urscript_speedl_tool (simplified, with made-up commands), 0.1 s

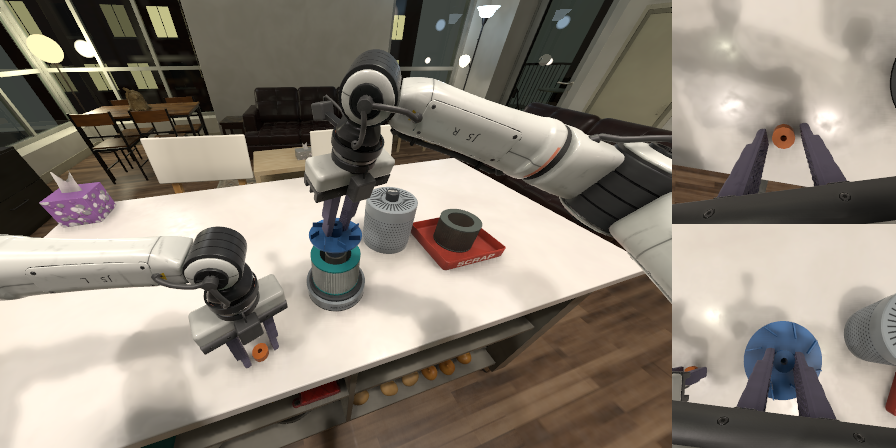R -1 282 353, -15 95 26, 88 1 48, 26. L -147 461 191, -1 100 0, 82 1 58, 44. Base. Head -5 38. Camera 475, 0 62 79, 100 0 0

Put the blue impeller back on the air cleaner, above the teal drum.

right: speedl(in_tool([-0.005, 0.000, 0.017, 0.00, 0.00, 0.00]), a=5)
right: rq_move(214)
left: speedl(in_tool([0.000, 0.000, 0.000, 0.00, 0.00, 0.00]), a=5)
left: rq_move(167)
set_base([0.000, 0.000, 0.00])
set_head([0.00, 0.00])
